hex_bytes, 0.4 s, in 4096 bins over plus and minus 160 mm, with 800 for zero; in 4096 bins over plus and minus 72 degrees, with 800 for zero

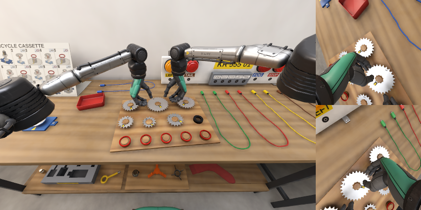R 57 334 443, -56 82 -12, 80 57 17, 21, tips 15 28 124, 21 64 126, 4 65 125, -12 65 122, -28 67 109. L -53 329 419, 56 82 12, 80 -57 16, 21, tips 15 -29 125, 21 -65 125, 4 -65 125, -12 -65 122, -27 -67 109. Base. Head 0 33. Camera 1276, 0 67 75, 100 0 0

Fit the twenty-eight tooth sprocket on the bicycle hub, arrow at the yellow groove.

7FC8A690E8047F4809C7380080080080080080080080080080080080080080080081474D8ED8008027FAC6F800800800800800800800800800800800800800800800800800800800800
